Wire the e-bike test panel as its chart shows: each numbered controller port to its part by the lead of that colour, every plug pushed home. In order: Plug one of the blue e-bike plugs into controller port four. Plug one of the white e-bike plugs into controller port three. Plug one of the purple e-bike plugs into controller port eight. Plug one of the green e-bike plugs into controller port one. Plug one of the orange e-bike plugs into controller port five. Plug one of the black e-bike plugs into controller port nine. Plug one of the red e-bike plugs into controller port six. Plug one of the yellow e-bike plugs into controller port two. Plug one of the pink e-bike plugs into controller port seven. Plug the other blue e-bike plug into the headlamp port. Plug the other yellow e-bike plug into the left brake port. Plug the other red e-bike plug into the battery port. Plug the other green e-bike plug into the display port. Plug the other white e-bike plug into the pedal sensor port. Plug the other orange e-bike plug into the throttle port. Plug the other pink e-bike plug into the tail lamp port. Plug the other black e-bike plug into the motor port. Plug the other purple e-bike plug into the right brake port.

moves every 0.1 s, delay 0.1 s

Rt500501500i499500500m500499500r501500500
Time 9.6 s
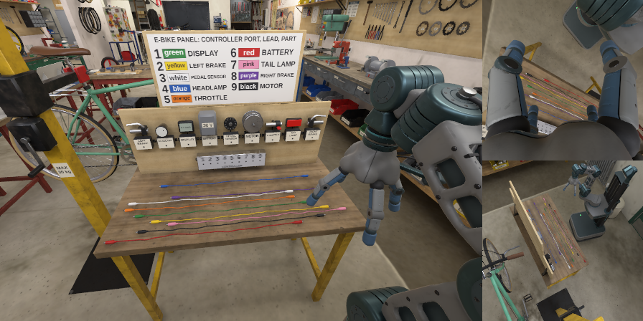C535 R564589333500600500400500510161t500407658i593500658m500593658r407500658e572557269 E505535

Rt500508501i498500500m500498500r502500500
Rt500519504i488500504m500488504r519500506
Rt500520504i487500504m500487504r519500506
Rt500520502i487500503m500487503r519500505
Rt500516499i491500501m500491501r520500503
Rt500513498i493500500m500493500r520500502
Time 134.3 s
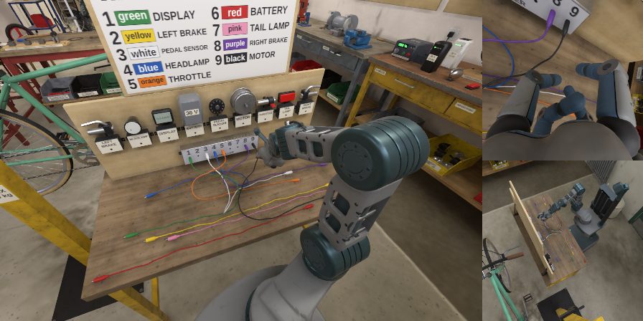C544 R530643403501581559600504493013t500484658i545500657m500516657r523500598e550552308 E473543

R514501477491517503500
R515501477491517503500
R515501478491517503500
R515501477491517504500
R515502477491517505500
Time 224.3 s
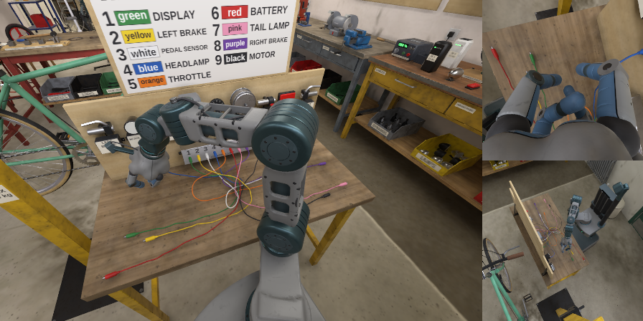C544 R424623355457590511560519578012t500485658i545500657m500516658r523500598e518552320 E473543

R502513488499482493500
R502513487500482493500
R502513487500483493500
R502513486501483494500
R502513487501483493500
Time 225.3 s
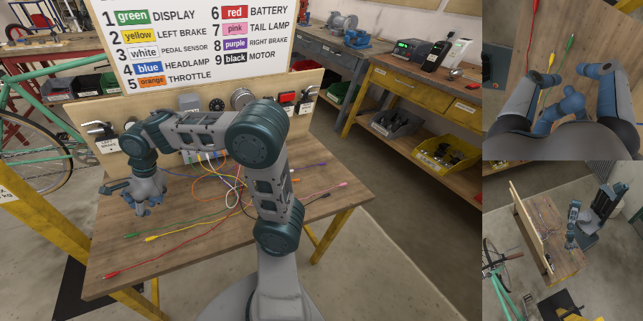C544 R427637340480598494504507600012t500485658i545500657m500516658r523500598e506554323 E473543

R502513486503483494500
R502514485504483494500
R502516486505483495500
R501523488504486496500
R500529491503490497500
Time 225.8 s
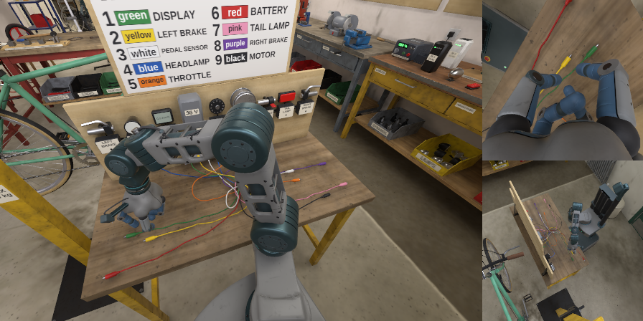C544 R428645333492600497473501596012t500485658i545500657m500516658r523500598e500555322 E473543

R499529495
R499524498
R500514499e495507502
hold
hold
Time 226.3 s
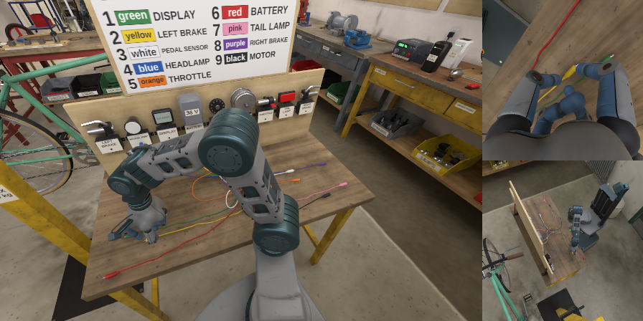C544 R428657331494600498467500594012t500485658i545500657m500516658r523500598e494557321 E473543

hold
hold
R499502500503499500500
R498505500506498500500
R497507500507498500500
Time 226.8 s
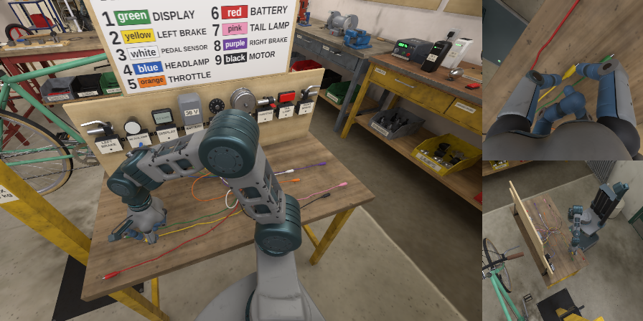C544 R428658331494600500466498594012t500485658i545500657m500516658r523500598e494558321 E473543

R498507500507498500500
R498508500506499500500
R499509500505499500500
R499509501
R500508500
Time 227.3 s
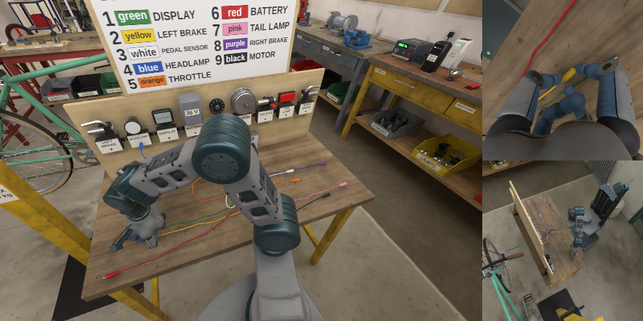C544 R427662331494599511464488593012t500485658i545500657m500516658r523500598e491558318 E473543

R500505500
hold
hold
Ri499500501
hold
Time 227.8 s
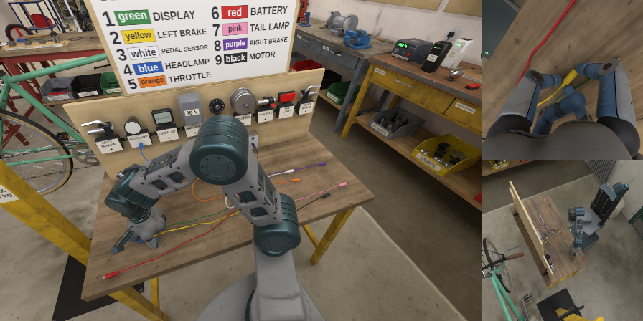C544 R427664331494599511464488593012t500485658i546500657m500516658r523500598e490559318 E473543

hold
hold
Ri499500500
hold
hold
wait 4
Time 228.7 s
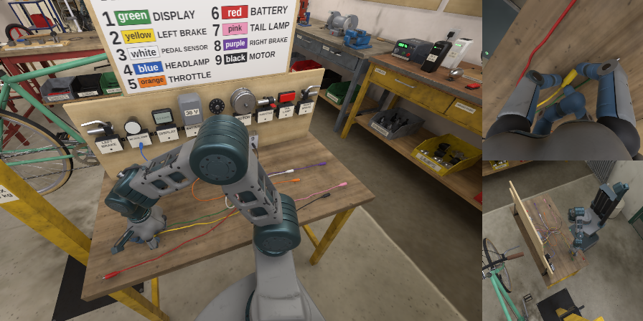C544 R427664331494599511464488593012t500485658i546500658m500516658r523500598e490559318 E473543

R500500500500500500500
R500500500500500501500
hold
R501501500499500501500
R500501500
hold
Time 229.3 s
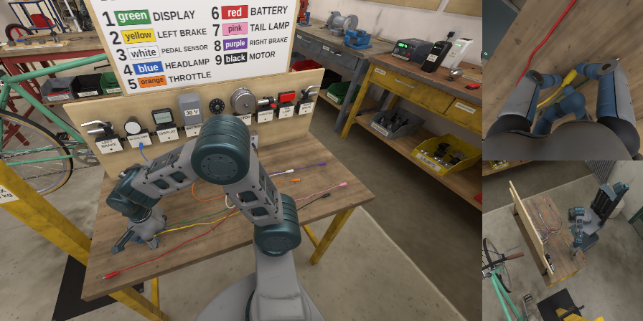C544 R427664331492599510464488593012t500485658i545500658m500516658r523500598e491559318 E473543

hold
R500500500
hold
hold
hold
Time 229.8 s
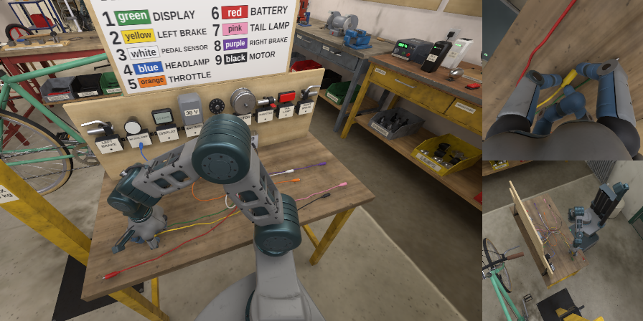C544 R427664331492599510464488593012t500485658i545500658m500516658r523500598e491559318 E473543

R500500500500500501500
hold
hold
hold
Rt500502500m500498500
Rm500497499
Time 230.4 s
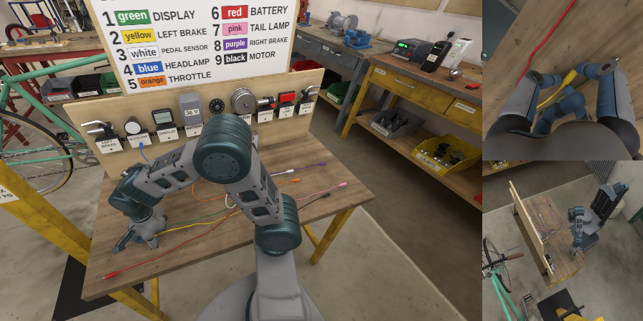C544 R427664331491599510464488593012t500485658i545500658m500516658r523500598e492559318 E473543

Rt500502500
Rt500503499m500496498
Rt500503499
Rt500504499m500497499
hold
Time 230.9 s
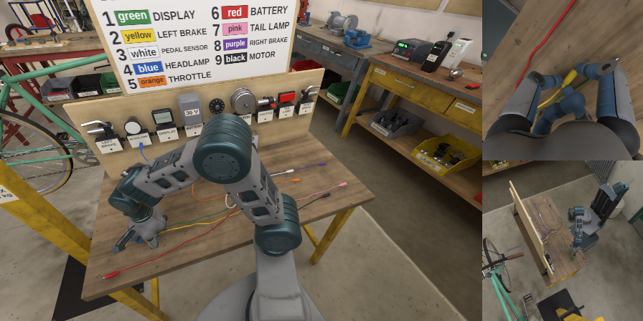C544 R427664331491599510464488593006t500488657i545500658m500512657r523500598e492559318 E473543

hold
Rm500497499
hold
Ri499500500
hold
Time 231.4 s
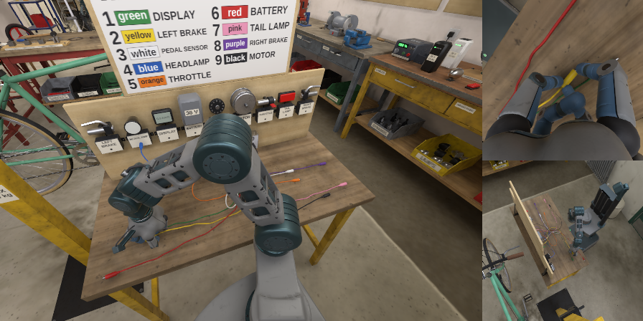C544 R427664331491599510464488593004t500489658i545500658m500512657r523500598e492559318 E473543

hold
R500499500
R500497500
R501494500499499503500
R502491500498499506500
R503489500497499507500
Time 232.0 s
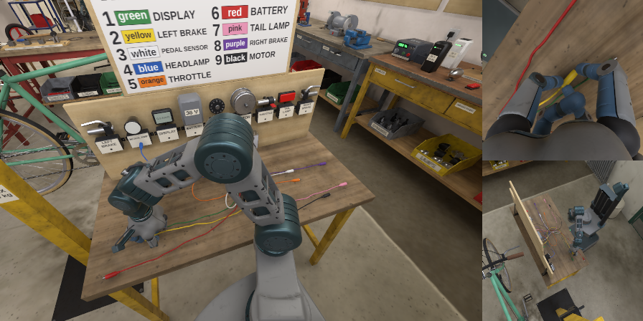C544 R427662331490599509464488593004t500489658i545500658m500512657r523500598e493558319 E473543

R503488499496499508500
R502488499496499509500
R503488499496499509500
R502489499497499508500
R502491500497499507500
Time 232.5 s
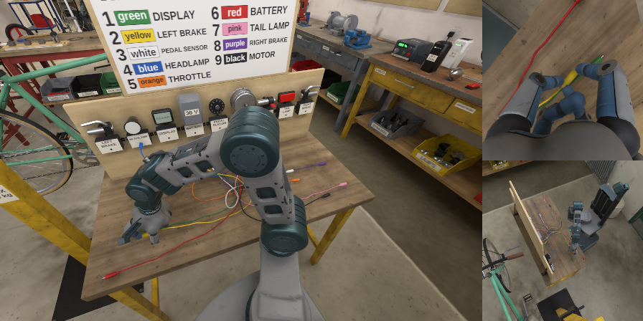C544 R428656331475597503464488593004t500489658i545500658m500512657r523500598e505555319 E473543

R501495500
hold
R500500500
hold
hold
